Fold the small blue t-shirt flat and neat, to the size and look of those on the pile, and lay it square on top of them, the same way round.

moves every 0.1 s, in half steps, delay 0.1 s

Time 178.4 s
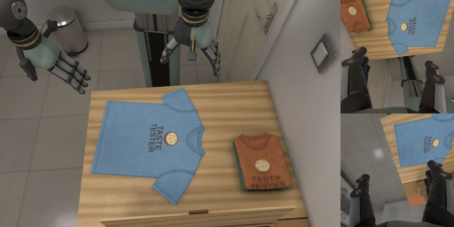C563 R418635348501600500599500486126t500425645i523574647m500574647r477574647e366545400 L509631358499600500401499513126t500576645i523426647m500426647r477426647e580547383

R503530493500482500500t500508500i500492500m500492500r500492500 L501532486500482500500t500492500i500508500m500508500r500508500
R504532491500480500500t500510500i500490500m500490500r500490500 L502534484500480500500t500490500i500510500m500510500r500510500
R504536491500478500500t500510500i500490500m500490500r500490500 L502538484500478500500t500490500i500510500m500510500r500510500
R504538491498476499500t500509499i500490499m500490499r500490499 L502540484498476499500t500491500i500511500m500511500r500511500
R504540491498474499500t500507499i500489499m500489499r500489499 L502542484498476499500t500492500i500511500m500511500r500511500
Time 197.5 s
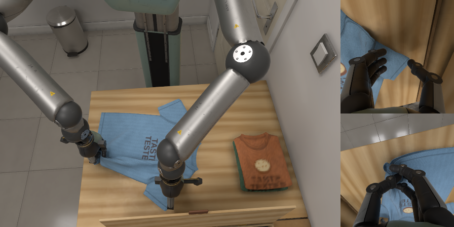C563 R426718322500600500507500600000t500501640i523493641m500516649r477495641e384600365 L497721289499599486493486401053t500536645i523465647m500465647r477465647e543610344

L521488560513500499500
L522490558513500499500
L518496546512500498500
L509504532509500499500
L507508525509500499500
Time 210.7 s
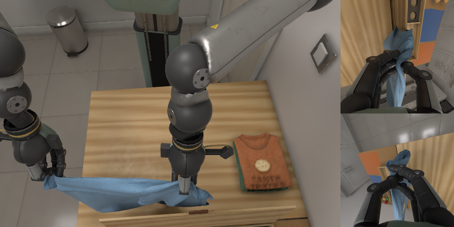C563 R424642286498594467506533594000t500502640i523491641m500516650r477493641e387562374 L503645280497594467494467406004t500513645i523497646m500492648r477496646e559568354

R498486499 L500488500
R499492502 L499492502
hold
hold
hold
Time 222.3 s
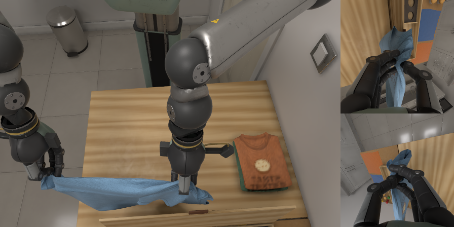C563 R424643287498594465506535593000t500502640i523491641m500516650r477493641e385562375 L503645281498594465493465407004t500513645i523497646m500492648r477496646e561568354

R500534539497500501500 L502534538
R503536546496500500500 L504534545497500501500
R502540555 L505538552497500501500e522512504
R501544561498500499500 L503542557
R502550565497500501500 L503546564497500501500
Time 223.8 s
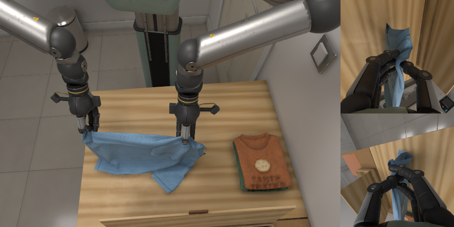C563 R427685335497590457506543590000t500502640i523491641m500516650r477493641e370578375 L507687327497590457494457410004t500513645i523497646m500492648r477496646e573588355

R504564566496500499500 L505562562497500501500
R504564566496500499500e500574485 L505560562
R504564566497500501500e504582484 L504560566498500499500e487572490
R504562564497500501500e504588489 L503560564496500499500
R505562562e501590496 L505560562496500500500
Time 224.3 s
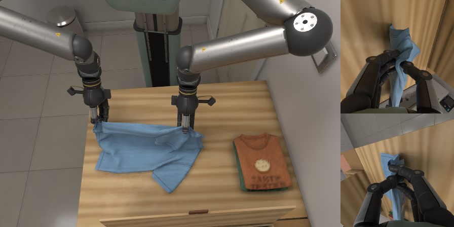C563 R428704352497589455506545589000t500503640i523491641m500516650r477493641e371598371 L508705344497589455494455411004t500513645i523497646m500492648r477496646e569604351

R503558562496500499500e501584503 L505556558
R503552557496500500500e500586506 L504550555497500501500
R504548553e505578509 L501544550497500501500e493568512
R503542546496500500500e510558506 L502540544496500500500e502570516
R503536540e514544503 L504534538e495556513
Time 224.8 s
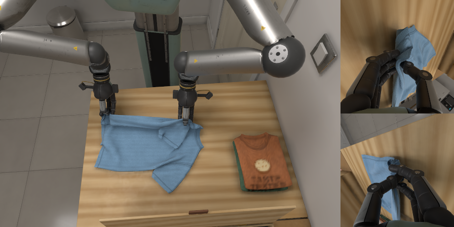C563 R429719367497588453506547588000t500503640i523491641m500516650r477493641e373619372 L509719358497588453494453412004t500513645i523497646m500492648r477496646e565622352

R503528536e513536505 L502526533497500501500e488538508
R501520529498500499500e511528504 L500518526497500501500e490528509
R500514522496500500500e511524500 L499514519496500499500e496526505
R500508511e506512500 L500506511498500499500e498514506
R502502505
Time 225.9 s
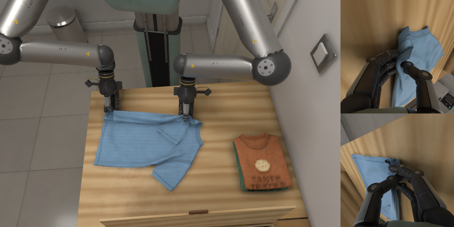C563 R430725374497586450505550586000t500503640i523491641m500516650r477493641e377628372 L509726365497587450494450413004t500513645i523497646m500492648r477496646e563630354

Rt500484503i500521505m500498496r500517504 Lt500507499i500485501m500490499r500485501
R499496504503502499500t500475505i500527505m500509497r500530505 Lt500514500i500482501m500486499r500481501
R500498504504502500500t500471506i500528504m500512497r500527504 L499498504503500499500t500516500i500483500m500483499r500483500
R502498505504500500500t500475504i500518502r500519502 L498498506504500500500t500512500i500487500m500488500r500487500
R503498508504500500500t500486501i500512500m500506499r500510500 L499496508506500500500t500506500r500493500
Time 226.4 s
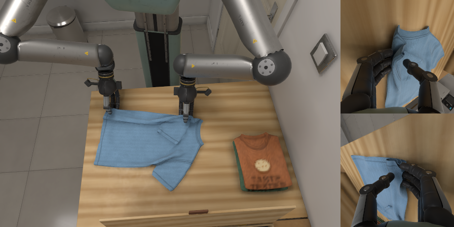C563 R430725375497588452506548588029t500478645i523521647m500525647r477522647e376626372 L509726365497588452494452413033t500526645i523478646m500476646r477477647e564629354

R501498509507500499500t500494500i500505500m500502500 L500496511506500500500
R501498513509500499500r500502500 L499498514509500499500
R500498515513500499500 L500498517513500499500
R501498518513500499500 L499498519513500499500
R503498519513500499500 L499498523513500499500
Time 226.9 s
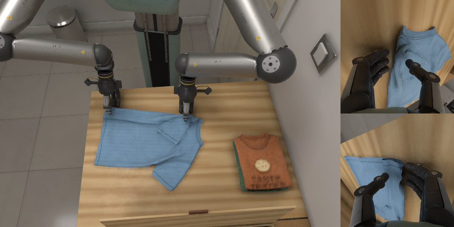C563 R430725378497592461507539592037t500472645i523526646m500527647r477527647e373623373 L510726369497592460494460408037t500528645i523474647m500473647r477474647e565626354

R504498523513500499500 L500498528515500500500
R501498524513500499500 L502498527513500499500
R501498524513500499500 L501498529513500499500
R501498524513500499500e498488499 L501498530513500499500
R501496524515500500500e496488499 L501496529513500499500
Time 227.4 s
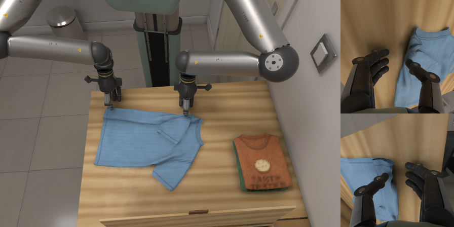C563 R430725384498596473507527596037t500472645i523526647m500527647r477527647e372622373 L510726376498596473493473404037t500528645i523474647m500473647r477474647e566625354

R501494524515500500500e493490501 L501492529513500499500
R501490520513500499500 L501488524514500497500
R501484518513500499500 L501484520514500497500
R499474513513500499500 L501474513513500499500
R500464506513500499500 L501464509515500500500
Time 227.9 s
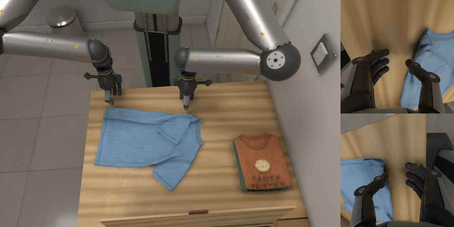C563 R431722389499599486507514599037t500472645i523526647m500527647r477527647e370618373 L511722382499599486493486401037t500528645i523474647m500473647r477474647e567622353

R503456499513500499500 L498456499515500500500
R500456494513500499500 L499456491513500499500e510450497
R498458488513500501500 L499458487512500498500
R498466488511500500500 L497464486509500499500
R499480491 L499480491
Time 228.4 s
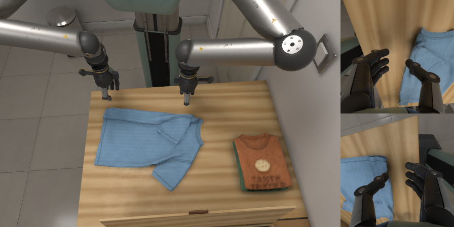C563 R431711387500600497507503600037t500472645i523526647m500527647r477527647e367607374 L510711380500600497493497400037t500528645i523474647m500473647r477474647e571610353

L499494497503500499500
R499498502 L499498502
hold
L502500501t500502500i500498500m500499500r500498500
L508502490502500501500t500505500i500495500m500495500r500495500
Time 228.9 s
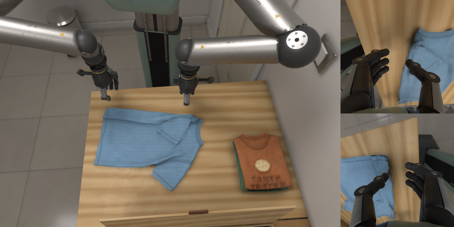C563 R431710386500600498507502600037t500472645i523526647m500527647r477527647e366607374 L510710379500600498493499400037t500528645i523473647m500473647r477473647e571609353

L514504480t500508500i500492500m500492500r500492500
L520508467502498501500t500511500i500489500m500489500r500489500
L523516458t500512500i500488500m500488500r500488500
L522522457500500500500t500513500i500488500m500488500r500488500
L520526461i500491500m500491500
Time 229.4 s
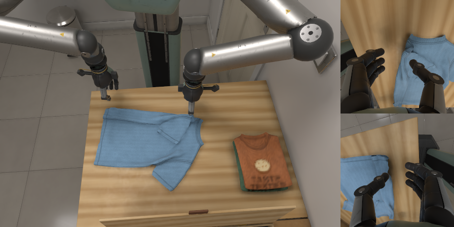C563 R431710386500600498507502600037t500472645i523526647m500527647r477527647e366607374 L516714369500600500493500400064t500541645i523460647m500460647r477460647e580609359

L515530469
L510532476
L506532485
L504530491r500499500
L501526496
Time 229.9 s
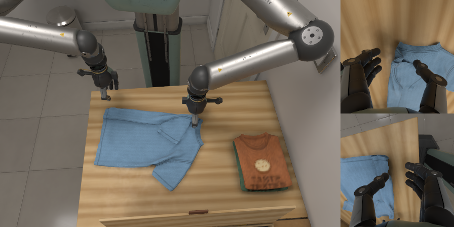C563 R431710386500600498507502600037t500472645i523526647m500527647r477527647e366607374 L519723363500600500493500400074t500547645i523455647m500455647r477455647e582613360

L502522501
L500516506
L499510513
L501504518e496500499
L502500522
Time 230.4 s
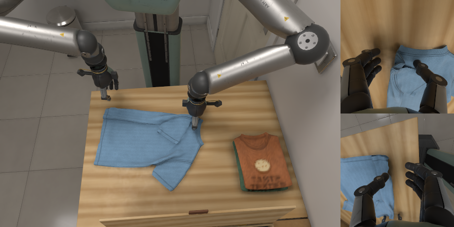C563 R431710386500600498507502600037t500472645i523526647m500527647r477527647e366607374 L519727365500600500493500400075t500547645i523455647m500455647r477455647e581615361

L501498529
L504498534
L506496535
L504496534
L504496532
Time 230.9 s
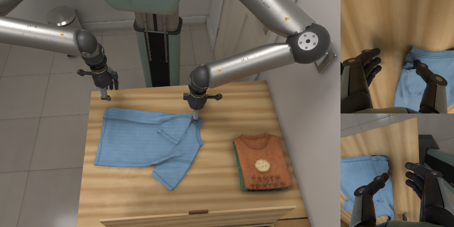C563 R431710386500600498507502600037t500472645i523526647m500527647r477527647e366607374 L520727373500600500493500400075t500547645i523455647m500455647r477455647e583616362

L505498530
L503498529
L502500527
L503500525
L503502520
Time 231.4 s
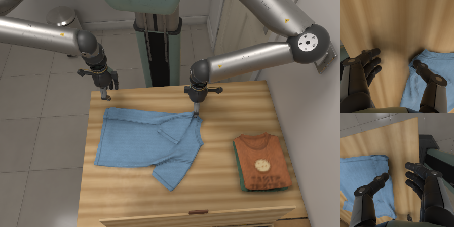C563 R431710386500600498507502600037t500472645i523526647m500527647r477527647e366607374 L521727380500600500493500400075t500547645i523455647m500455647r477455647e584618363

L502500512
hold
hold
hold
L499504504502500501500
L499506504504500500500
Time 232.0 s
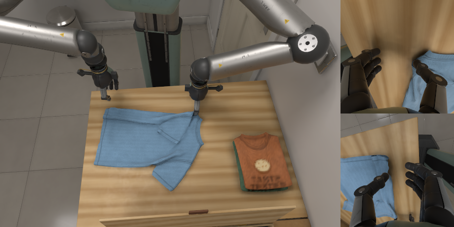C563 R431710386500600498507502600037t500472645i523526647m500527647r477527647e366607374 L522727382500600500493500400075t500547645i523455647m500455647r477455647e585619364

L499506502504500500500
L500506500504500500500
L499504502
hold
L499490502498500499500
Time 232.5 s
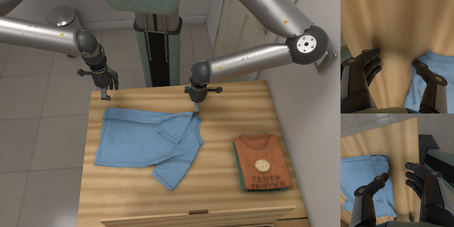C563 R431710386500600498507502600037t500472645i523526647m500527647r477527647e366607374 L521729382500600504493504400075t500547645i523455647m500455647r477455647e584619364

L499480502496500500500
L499468502496500500500
L496458499496500500500
L494450489
L490448477
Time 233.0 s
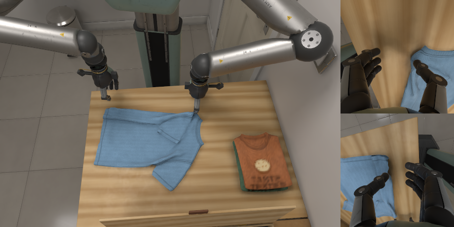C563 R431710386500600498507502600037t500472645i523526647m500527647r477527647e366607374 L521720380500600500493500400075t500547645i523455647m500455647r477455647e585615363

L483450463
L479454451
L476462436
L473470429
L474478429
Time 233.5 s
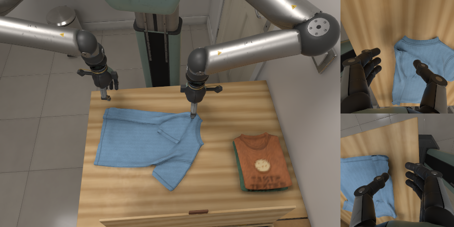C563 R431710386500600498507502600037t500472645i523526647m500527647r477527647e366607374 L515708365500600500493500400075t500547645i523455647m500455647r477455647e581606359

L478486437
L486492464498500499500
L496496490
hold
hold
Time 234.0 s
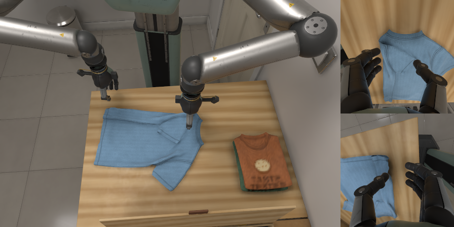C563 R431710386500600498507502600037t500472645i523526647m500527647r477527647e366607374 L512707356500600500493500400075t500547645i523455647m500455647r477455647e578604357

hold
hold
R497500471 L493502475t500497500i500503500m500503500r500503500
R495500438 L484504448t500493500i500507500m500507500r500507500
R494500424502500501500 L480504438t500490500i500510500m500510500r500510500e471494482
R492500423 L480502438t500489500i500512500m500512500r500511500e473492483
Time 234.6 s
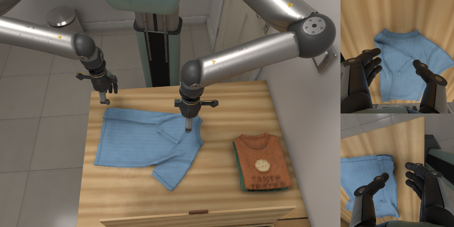C563 R430710378500600498507502600037t500472645i523526647m500527647r477527647e365605375 L510707349500600500493500400068t500544645i523458647m500458647r477458647e575604355

R494500424 L481502439t500489500i500512500m500512500r500511500e468498483
R492500428 L483502441t500498500i500501500m500501500r500502500e470502484
R494500429500500500500 L483504441t500494499i500503499m500503499r500504499e466500482
R495498427 L483504441t500498500i500502500m500502500
R494496424501500498500e517488490 L481500439t500499500i500501500m500501500r500501500
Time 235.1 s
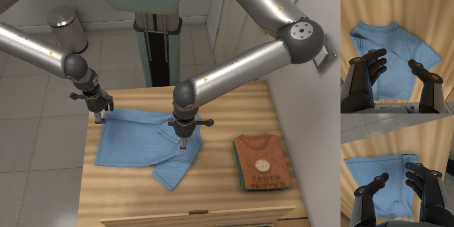C563 R428710357500600500507500600037t500472645i523526647m500527647r477527647e367603373 L505709332500600500493500400048t500534645i523468646m500468646r477468647e567603350

R493502426 L481504439t500496499i500502500m500502500r500502500
R493508431 L481512441t500499500r500501500
R496514436 L480518442t500498500i500501500m500501500r500501500
R493518437 L479520444t500496500i500503500m500503500r500502500
R493520437 L479520444t500499500i500500501m500501500r500500501
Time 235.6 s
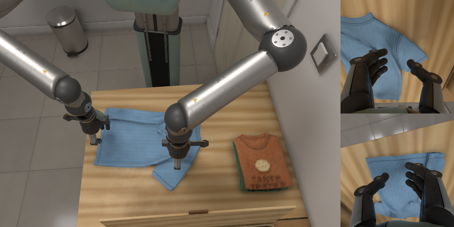C563 R427713337501600500507500600037t500472645i523526647m500527647r477527647e373604370 L500712315500600501493501400044t500531645i523470646m500470646r477470646e556606346

R493520437 L480520442t500496500i500502500m500502500r500502500
R494518439 L481520445t500501500i500501500m500501500r500501500
R494520450 L486522455i500501500m500501500
R494522465 L491524468t500501500m500499500
R497518481 L495520481m500499500
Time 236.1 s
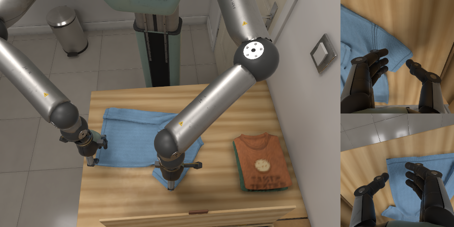C563 R425719320501600500507500600037t500472645i523526647m500527647r477527647e381608366 L495719300500600501493501400040t500530645i523472647m500472646r477471647e543611344

R499512491 L495514491
R501506498 L498508499
R502502501
hold
hold
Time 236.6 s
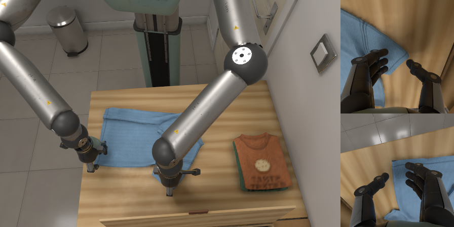C563 R425722318500600500507500600037t500472645i523526647m500527647r477527647e383610366 L494722298500600500493500400041t500530645i523472647m500471646r477471647e541613343

R501510503 L500510504
R502520505 L500520506
R502524505 L500524506
R501520503 L500522504
R499518502 L500518504
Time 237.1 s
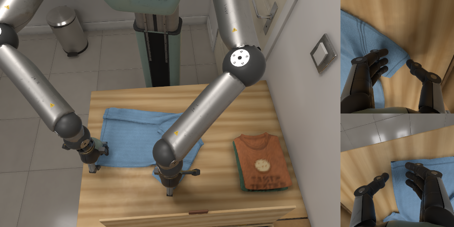C563 R425726318500600500507500600037t500472645i523526647m500527647r477527647e385613366 L494726298500600500493500400041t500530645i523472647m500471646r477471647e539616344

R499514502 L499512502
R499510502 L499508502
R499506502 L500508504
hold
hold
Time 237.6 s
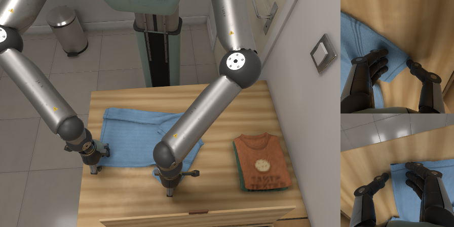C563 R425729318501600500507500600037t500472645i523526647m500527647r477527647e385615366 L494729299500600500493500400041t500530645i523472647m500471646r477472646e538617344

R499504502
Ri500501500 Li500499500
Rt500502500i500499500m500498500r500498500 Lt500499500i500502500m500501500r500501500
Rt500505500i500495500m500495500r500495500 Lt500495500i500505500m500504500r500505500
hold
Rt500505500m500495500r500495500 Li500505500m500504500
Rt500505500i500496500m500495500r500495500 Lt500495500i500505500m500504500r500505500
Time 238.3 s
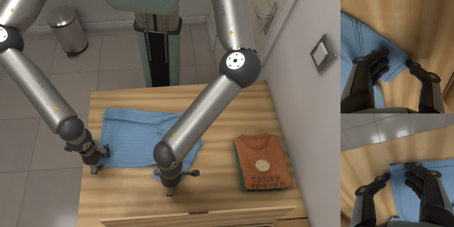C563 R425729318501600500507500600030t500475645i523523646m500523647r477523647e386615366 L494729299500600500493500400035t500527645i523475647m500474646r477475646e538617344

Rt500505500i500496500m500495500r500495500 Li500505500m500504500
Rt500505500i500496500m500495500r500495500 Lt500496500i500505500m500504500r500504500
Rt500505500i500496500m500495500r500495500 Lt500496500i500505500m500504500r500504500
Rt500505500i500496500m500495500r500495500 Lt500496500i500505500m500504500r500504500
Rt500505500i500496500m500495500r500495500 Lt500496500i500505500m500504500r500504500
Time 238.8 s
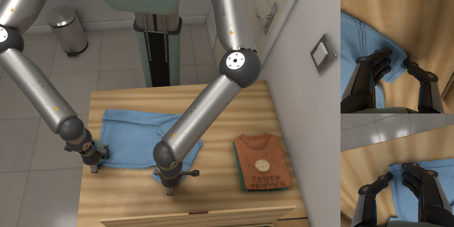C563 R425729318501600500507500600018t500482645i523517646m500517646r477517646e386615366 L494729299500600500493500400025t500522645i523481647m500480646r477480646e538617344

Rt500505500i500496501m500495500r500495500 Lt500496500i500505500m500504500r500504500
Rt500505500i500496501m500495500r500496500 Lt500496500i500505500m500504500r500504500
Rt500505500i500496500m500496500r500496500 Lt500496500i500505500m500504500r500504500
Rt500505500i500495500m500495500r500496500 Lt500496500i500505500m500504500r500504500
Rt500505500i500495500m500495500r500496500 Lt500496500i500505500m500504500r500504500
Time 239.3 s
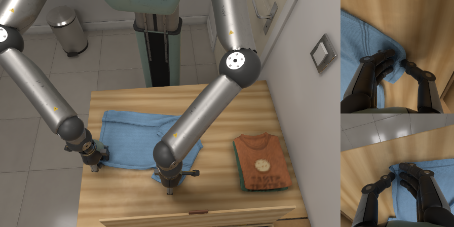C563 R425729318501600500507500600006t500488645i523512646m500511646r477511646e386615366 L494729299500600500493500400014t500517645i523487647m500485646r477486646e538617344

Rt500506499r500496500 Lt500496500i500505500r500504500
Rt500506499i500496500m500495500r500496500 Lt500496500i500505500m500504500r500504500
Rt500507499i500496500m500495500r500495500 Lt500496500i500505500r500504500
Rt500501499i500496500m500499500r500495500 Lt500496501i500505500m500504501r500504501
Ri500495500r500495500 Lt500496501i500505500m500504501r500504501
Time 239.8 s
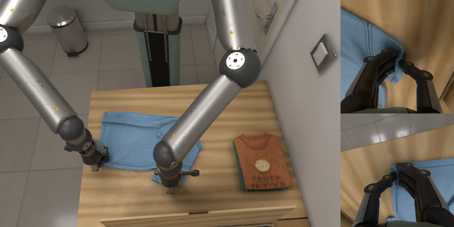C563 R425729318501600500507500600001t500490646i523506646m500509647r477507647e386615366 L494729299500600500493500400004t500512644i523494647m500490646r477491646e538617344

Ri500495500r500494500 Lt500496500i500505500m500504500r500504500
Rt500505498i500500499m500497499r500499499 Lt500494500i500505500m500506500r500506500
Rt500508497i500499499m500496499r500498499 Lt500498500r500506500
Rt500511496i500499498m500495498r500498498 Lt500498499i500501500m500502499r500503500
Ri500498499 L501506503t500493497i500503499m500505498r500502499
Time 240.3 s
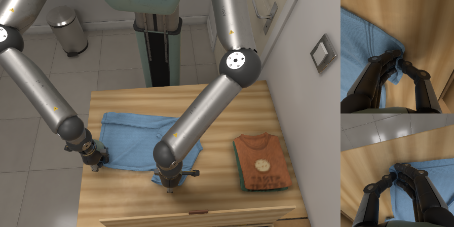C563 R425729318501600500507500600001t500490646i523503646m500509647r477504647e386615366 L494729299500600500493500400001t500510646i523499647m500492648r477497647e538617344

Rt500510496 Lt500489496i500504498m500507497r500503498
Lt500489496
Li500503498
R500504504
hold
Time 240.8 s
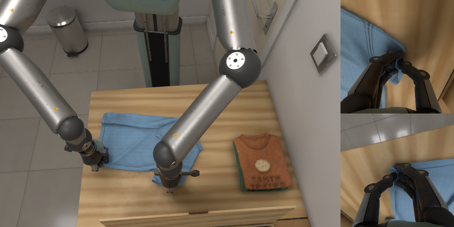C563 R425729318501600500507500600001t500491645i523503646m500509647r477503646e386615366 L494729298500600500493500400000t500509646i523503645m500491648r477499646e538617344

hold
hold
hold
L500508504
hold
R499506504
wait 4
R500498504 L502500505
R500492504 L502490505
R499486504e504488495 L502478505
R500480506 L501470509
